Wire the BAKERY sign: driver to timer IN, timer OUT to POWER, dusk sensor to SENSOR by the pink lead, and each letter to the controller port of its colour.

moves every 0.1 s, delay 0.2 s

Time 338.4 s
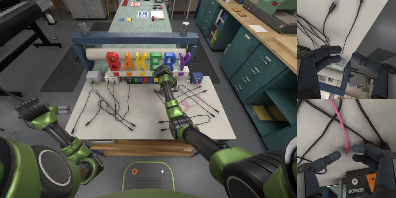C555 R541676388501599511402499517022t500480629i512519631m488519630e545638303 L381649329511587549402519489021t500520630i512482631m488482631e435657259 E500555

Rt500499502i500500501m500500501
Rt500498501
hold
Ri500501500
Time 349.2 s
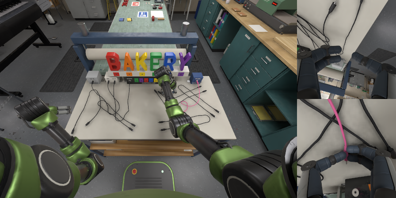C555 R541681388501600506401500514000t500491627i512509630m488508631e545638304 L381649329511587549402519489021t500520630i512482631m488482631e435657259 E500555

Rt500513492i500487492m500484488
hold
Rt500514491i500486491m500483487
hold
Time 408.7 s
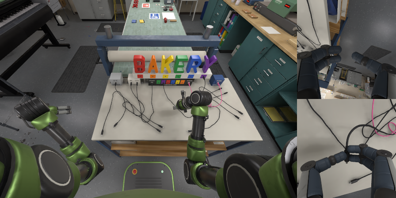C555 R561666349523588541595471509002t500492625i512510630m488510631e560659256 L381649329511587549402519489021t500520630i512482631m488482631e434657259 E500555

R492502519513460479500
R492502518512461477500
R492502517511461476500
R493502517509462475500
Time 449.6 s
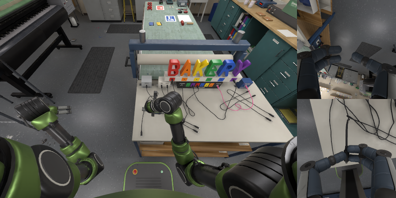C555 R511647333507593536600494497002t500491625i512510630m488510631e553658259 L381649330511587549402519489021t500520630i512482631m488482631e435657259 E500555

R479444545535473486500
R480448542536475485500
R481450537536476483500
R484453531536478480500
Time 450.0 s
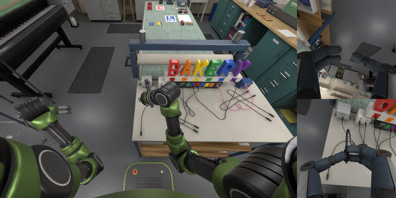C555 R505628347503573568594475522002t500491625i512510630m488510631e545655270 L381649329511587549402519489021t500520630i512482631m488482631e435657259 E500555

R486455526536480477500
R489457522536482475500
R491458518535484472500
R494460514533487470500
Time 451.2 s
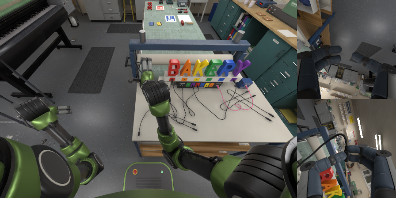C555 R497587366482487597513401489002t500491625i512510630m488510631e537652275 L381649329511587549402519489021t500520630i512482631m488482631e435657259 E500555

R509457498512501455500
R511453497509502454500
R514450495506503454500
R518444492503503453500
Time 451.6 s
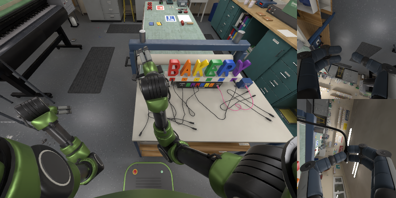C555 R499574366474482595466410474002t500491625i512510630m488510631e531648280 L381649329511587549402519489021t500520630i512482631m488482631e435657259 E500555

R522439487500503454500
R527433482498503456500
R531430477497502458500
R535430473498502462500
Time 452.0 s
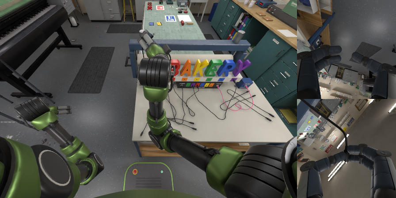C555 R504557364470493595426439472002t500491625i512510630m488510631e520637292 L381649329511587549402519489021t500520630i512482631m488482631e435657259 E500555

R537430470498501466500
R536429474498499470500
R531426481497497473500
R523422492498496475500
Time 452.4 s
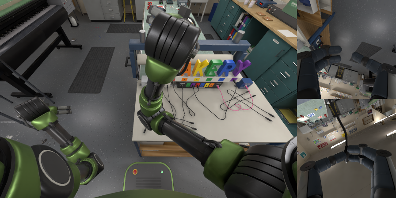C555 R515535356471507595407472474002t500491625i512510630m488510631e508614306 L382649329511587549402519489021t500520630i512482631m488482631e435657259 E500555

R516419500499497478500
R511418505500498484500
R508420505
R506430503
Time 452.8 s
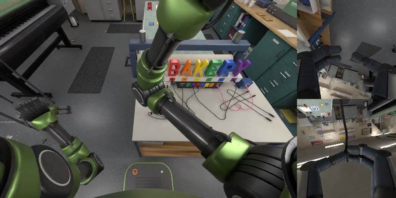C555 R521511354471518594404497471002t500491625i512510630m488510631e504585318 L381649329511587549402519489021t500520630i512482631m488482631e435657259 E500555

R504445501
R503465500
hold
R502493499501500500500
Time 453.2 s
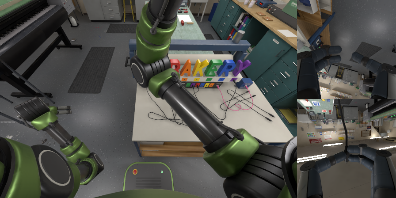C555 R523490356471519594405502470002t500491625i512510630m488510631e505562322 L381649329511587549402519489021t500520630i512482631m488482631e435657259 E500555

hold
hold
hold
hold
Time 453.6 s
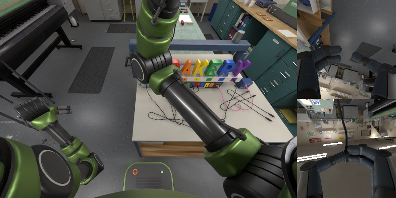C555 R523487356471519594405503470002t500491625i512510630m488510631e506558322 L381649329511587549402519489021t500520630i512482631m488482631e435657259 E500555

hold
R503500498
hold
hold
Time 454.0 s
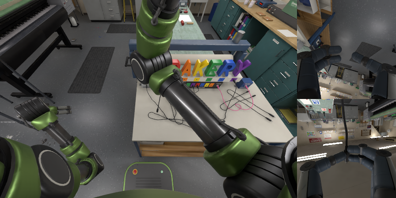C555 R523487356471519594405503470002t500491625i512510630m488510631e506558322 L381649329511587549402519489021t500520630i512482631m488482631e435657259 E500555

hold
hold
hold
hold
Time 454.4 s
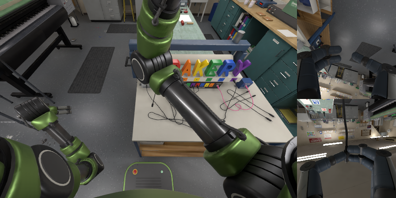C555 R523487356471519594405503470002t500491625i512510630m488510631e506558322 L381649329511587549402519489021t500520630i512482631m488482631e435657259 E500555

R502499498
hold
hold
hold
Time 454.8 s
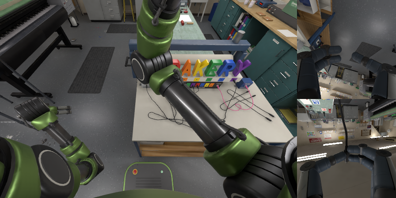C555 R523487356471519594405503470002t500491625i512510630m488510631e506558322 L381649329511587549402519489021t500520630i512482631m488482631e435657259 E500555

hold
hold
hold
hold
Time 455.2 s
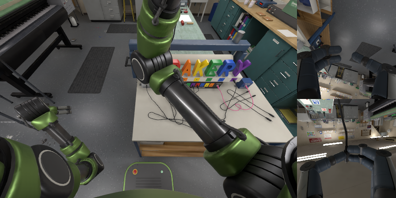C555 R523487356471519594405503470002t500491625i512510630m488510631e506558322 L381649329511587549402519489021t500520630i512482631m488482631e435657259 E500555

hold
hold
hold
hold
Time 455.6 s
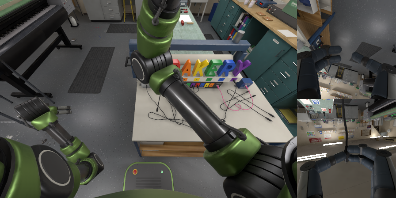C555 R523487356471519594405503470002t500491625i512510630m488510631e506558322 L381649329511587549402519489021t500520630i512482631m488482631e435657259 E500555

hold
hold
hold
hold
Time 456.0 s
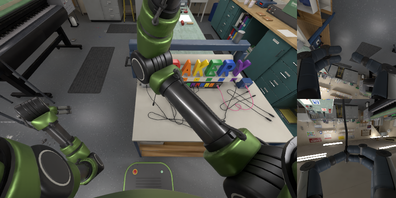C555 R523487356471519594405503470002t500491625i512510630m488510631e506558322 L381649329511587549402519489021t500520630i512482631m488482631e435657259 E500555

hold
hold
hold
hold
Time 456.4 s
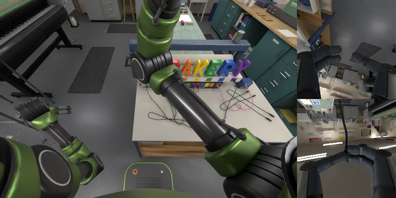C555 R523487356471519594405503470002t500491625i512510630m488510631e506558322 L381649329511587549402519489021t500520630i512482631m488482631e435657259 E500555

hold
hold
hold
hold
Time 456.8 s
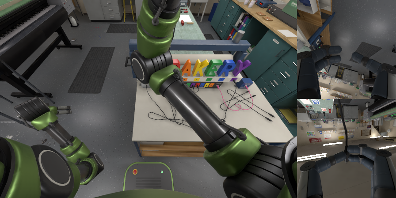C555 R523487356471519594405503470002t500491625i512510630m488510631e506558322 L381649329511587549402519489021t500520630i512482631m488482631e435657259 E500555

hold
hold
hold
hold
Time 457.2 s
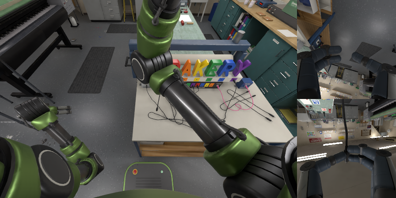C555 R523487356471519594405503470002t500491625i512510630m488510631e506558322 L381649329511587549402519489021t500520630i512482631m488482631e435657259 E500555

hold
hold
hold
hold
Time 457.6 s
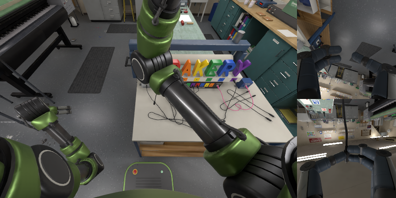C555 R523487356471519594405503470002t500491625i512510630m488510631e506558322 L381649329511587549402519489021t500520630i512482631m488482631e435657259 E500555

hold
hold
hold
hold
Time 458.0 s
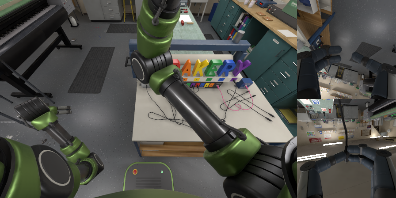C555 R523487356471519594405503470002t500491625i512510630m488510631e506558322 L381649329511587549402519489021t500520630i512482631m488482631e435657259 E500555

hold
hold
hold
hold
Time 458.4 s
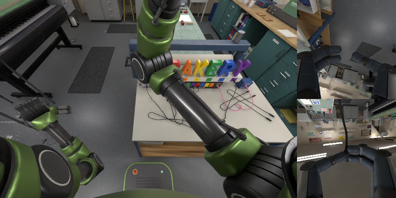C555 R523487356471519594405503470002t500491625i512510630m488510631e506558322 L381649329511587549402519489021t500520630i512482631m488482631e435657259 E500555

hold
hold
hold
hold
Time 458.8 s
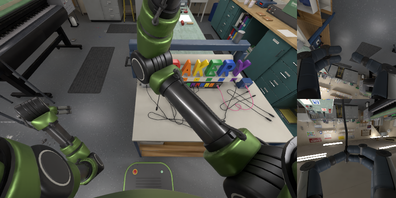C555 R523487356471519594405503470002t500491625i512510630m488510631e506558322 L381649329511587549402519489021t500520630i512482631m488482631e435657259 E500555

hold
hold
hold
hold
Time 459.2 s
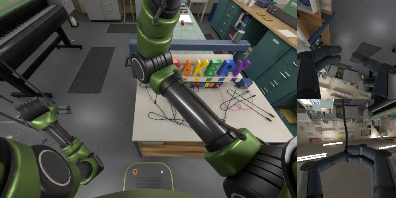C555 R523487356471519594405503470002t500491625i512510630m488510631e506558322 L381649329511587549402519489021t500520630i512482631m488482631e435657259 E500555

hold
hold
hold
hold
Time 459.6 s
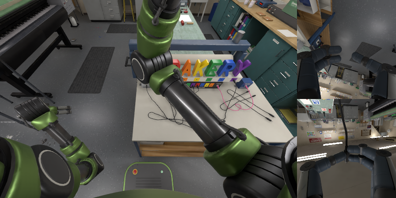C555 R523487356471519594405503470002t500491625i512510630m488510631e506558322 L381649329511587549402519489021t500520630i512482631m488482631e435657259 E500555

hold
hold
hold
hold
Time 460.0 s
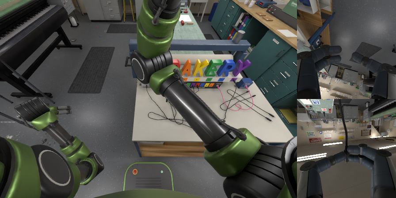C555 R523487356471519594405503470002t500491625i512510630m488510631e506558322 L381649329511587549402519489021t500520630i512482631m488482631e435657259 E500555

hold
hold
R501501498 L501500499
R501506498e500508500 L501505499e500506501
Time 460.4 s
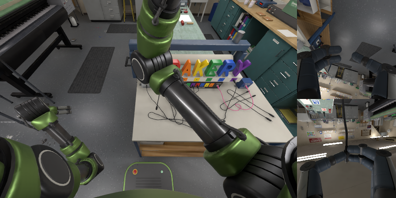C555 R523487356471519594405503470002t500491625i512510630m488510631e506558322 L381649329511587549402519489021t500520630i512482631m488482631e435657259 E500555

R501514498e500516500 L501514499e500515501
R502524498e501526501 L501524499e501523500
R502531499e501533501 L501531499e502528498
R502533499e501535501 L501533499e502529498
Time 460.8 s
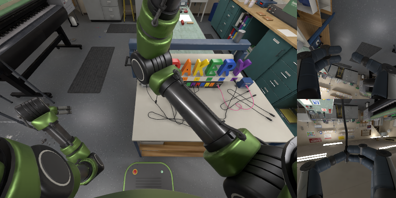C555 R523488356471519594405503470002t500491625i512510630m488510631e506557322 L381649329511587549402519489021t500520630i512482631m488482631e435656259 E500555

R502532499e501534501 L501531499e501529499
R502526498e501528500 L501525499e498528502
R501517498e501519500 L501516499e496523504
hold
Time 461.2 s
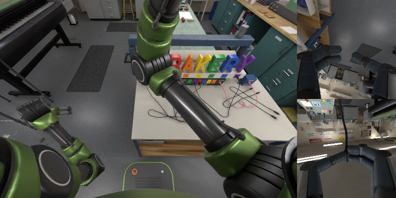C555 R523489356471519594405503470002t500491625i512510630m488510631e506558322 L381651329511587548402519489021t500520630i512482631m488482631e436656258 E500555

R501502498
hold
hold
hold
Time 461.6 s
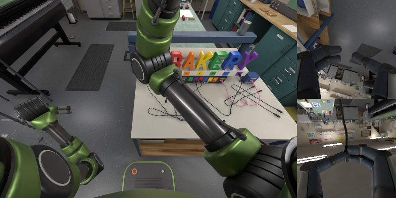C555 R523487356471519594405503470002t500491625i512510630m488510631e506558322 L381649329511587549402519489021t500520630i512482631m488482631e435657259 E500555

hold
R512500496501502500500
R523500493501505500500
R538500489502509499500
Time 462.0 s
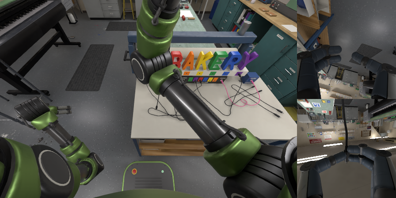C555 R523487356471519594405503470002t500491625i512510630m488510631e506558322 L381649329511587549402519489021t500520630i512482631m488482631e435657259 E500555

R547500486502512499500
R554501484501514499500
R555501484501515500500
R556501484500516500500
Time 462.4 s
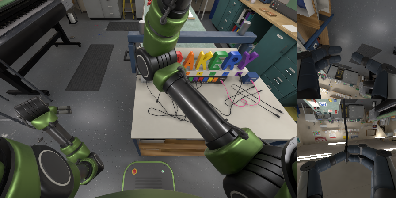C555 R534487353480517597402504480002t500491625i512510630m488510631e509557324 L382649329511587549402519489021t500520630i512482631m488482631e435657259 E500555

R555501484500516500500
R555501484500516500500
R555501484500516500500
R555501484500516500500
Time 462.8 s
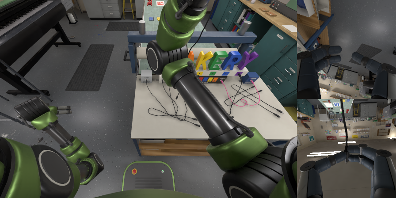C555 R552488349497517599400504496002t500491625i512510630m488510631e517555328 L381649329511587549402519489021t500520630i512482631m488482631e435657259 E500555

R555501484500516500500
R554501485500516500500
R553501485500516500500
R553501485500516500500
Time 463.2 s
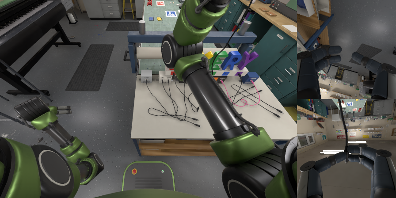C555 R569488344514517598401504513002t500491625i512510630m488510631e529553333 L381649329511587549402519489021t500520630i512482631m488482631e435657259 E500555

R553501485500516500500
R553501485500516500500
R552501485500516500500
R552501485500515500500
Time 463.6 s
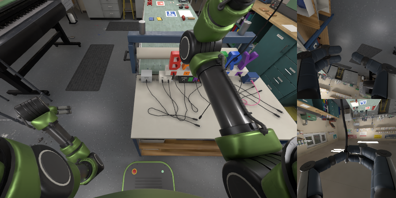C555 R586489340530517594405504530002t500491625i512510630m488510631e544553337 L381649329511587549402519489021t500520630i512482631m488482631e435657259 E500555

R551501486500515500500
R551501486500515500500
R551501486500515500500
R550501485500514500500
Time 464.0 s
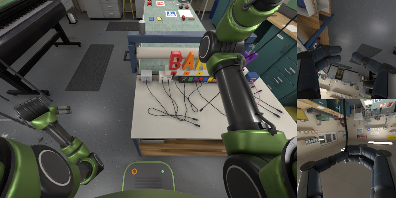C555 R602489336545517587411504545002t500491625i512510630m488510631e561554338 L381649329511587549402519489021t500520630i512482631m488482631e434657259 E500555

R550501486501513500500
R550501486501512500500
R550501486500512500500
R549501486500512501500
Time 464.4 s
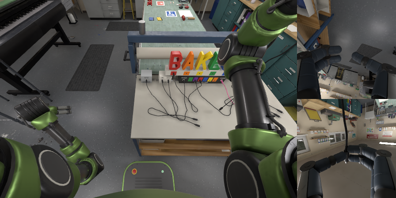C555 R618489332558517580419504558002t500491625i512510630m488510631e579556337 L381649329511587549402519489021t500520630i512482631m488482631e434657259 E500555

R549500486500511501500
R548500486500510501500
R548500486500510501500
R548501486500509502500
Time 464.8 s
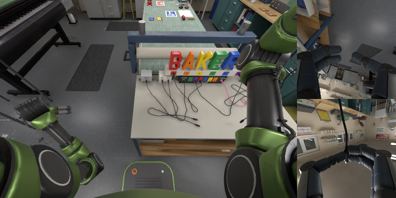C555 R634490329568517572427504568002t500491625i512510630m488510631e595559331 L381649329511587549402519489021t500520630i512482631m488482631e434657259 E500555

R547501486501509502500
R547500486501509503500
R547500487501508503500
R546500487500508502500
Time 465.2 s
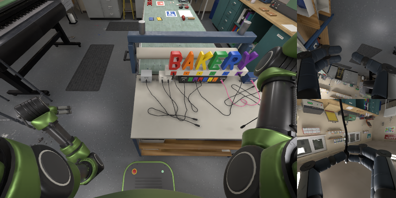C555 R650490325574519565434502575002t500491625i512510630m488510631e610561324 L381649329511587549402519489021t500520630i512482631m488482631e434657259 E500555

R546501487500508501500
R545501486500508500500
R545501486500508500500
R545501487500508500500
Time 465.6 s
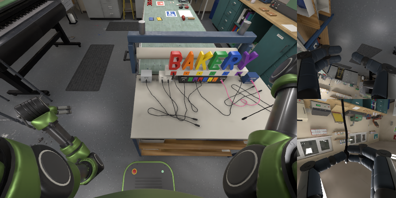C555 R665491321579521558441501581002t500491625i512510630m488510631e620563316 L381649329511587549402519489021t500520630i512482631m488482631e434657259 E500555

R541503487500507500500
R522510491
R500516496501500500500
R479518501501497500500
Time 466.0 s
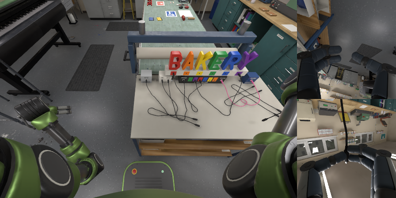C555 R679491318583521551448501585002t500491625i512510630m488510631e628565309 L381649329511587549402519489021t500520630i512482631m488482631e434657259 E500555

R466517504500496500500
R460515505500495499500
R458514505500494500500
R457514505500494499500
